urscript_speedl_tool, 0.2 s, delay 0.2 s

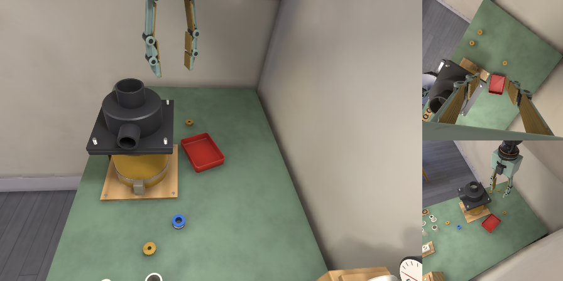R -71 300 583, 2 100 2, 86 -2 51, 78. Camera 581, 7 70 71, 100 -9 0

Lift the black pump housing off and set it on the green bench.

speedl(in_tool([-0.172, -0.165, -0.136, -0.01, -0.01, 0.76]), a=5)
rq_move(142)
